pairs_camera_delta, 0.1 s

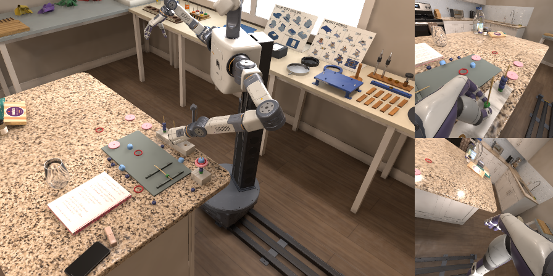R -321 -635 2102, -3 79 62, -95 18 -27, 96, tips 15 -12 123, 21 106 124, 4 106 125, -13 107 122, -28 104 102. L -161 -11 1648, -18 20 96, 97 -14 20, 4, tips 15 -33 125, 16 -59 126, 7 -44 66, -10 -42 59, -21 -40 54. Base. Camera 1072, 3 -79 -62

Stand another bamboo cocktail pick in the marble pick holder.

L: position x=+0 y=+3 z=+3 grip=-2 thumb thumb_x=+0 thumb_y=-1 thumb_z=+0 index index_x=+0 index_y=+0 index_z=+0 middle middle_x=+0 middle_y=+0 middle_z=+0 ring ring_x=+0 ring_y=+1 ring_z=+1 little little_x=+0 little_y=+0 little_z=+0 | base forward=+0 left=+0 turn_left=+0.0
